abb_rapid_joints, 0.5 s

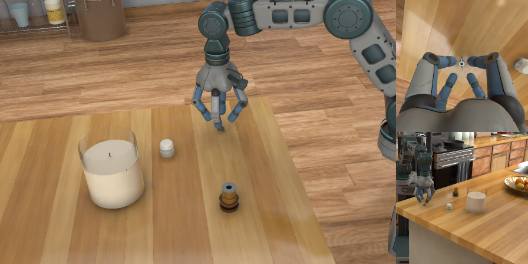R joints 10 -34 30 75 -1 76 -5, 632 153 46, 0 0 -100, 87 49 0, 40, tips 0 -30 158, 29 0 157, 0 29 158, -29 0 157. Torso joints 542. Camera -2 940 720, 55 -60 -58, -77 -64 -6
MoveAbsJ [10.3,-34.2,29.8,74.5,-0.7,75.8,-4.6], vmax, fine, tool0;
g_MoveTo 40.1;
Set_thumb [0.0,-29.7,157.5];
Set_index [29.5,0.0,157.1];
Set_middle [0.0,29.4,157.6];
Set_ring [-29.5,0.0,157.4];
Set_torso [541.8];

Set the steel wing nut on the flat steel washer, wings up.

MoveAbsJ [10.7,-34.7,30.1,75.6,-0.3,74.2,-5.2], vmax, fine, tool0;
g_MoveTo 40.6;
Set_thumb [0.0,-29.8,157.8];
Set_middle [0.0,28.9,157.7];
Set_ring [-29.3,0.0,157.6];
